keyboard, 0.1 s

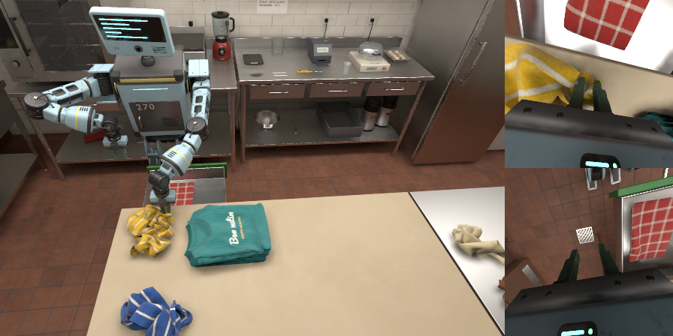R -672 1068 1263, 0 100 -2, 99 0 13, 37. L -387 1170 983, 0 100 -1, 99 0 11, 16. Base. Camera 2004, 2 67 75, 100 -3 0

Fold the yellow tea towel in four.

L> a1 x4
